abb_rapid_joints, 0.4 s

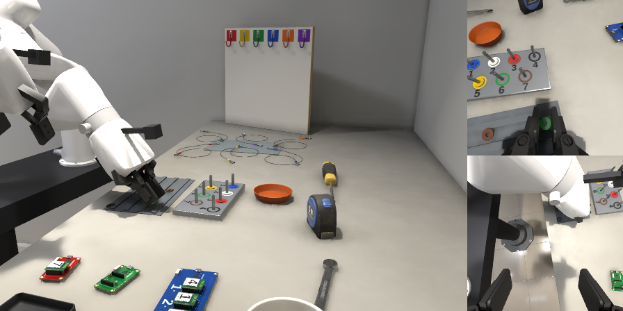R joints 26 -12 -18 129 24 64 -92, 452 -190 188, -6 43 -90, 100 1 -6, 89. L joints 97 49 -58 118 41 10 17, 571 -17 41, 63 1 -77, -2 -100 -3, 17. Camera 1025 -657 336, -38 88 -28, 92 39 0
T_ROB_R: MoveAbsJ [26.2,-12.3,-17.9,128.9,24.4,64.5,-92.3], vmax, fine, tool0;
T_ROB_R: g_MoveTo 89.0;
T_ROB_L: MoveAbsJ [96.5,48.7,-58.3,117.5,41.0,10.2,17.1], vmax, fine, tool0;
T_ROB_L: g_MoveTo 17.0;

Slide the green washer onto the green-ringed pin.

T_ROB_L: MoveAbsJ [94.6,45.0,-58.3,117.6,39.6,11.0,13.4], vmax, fine, tool0;
T_ROB_L: g_MoveTo 15.3;
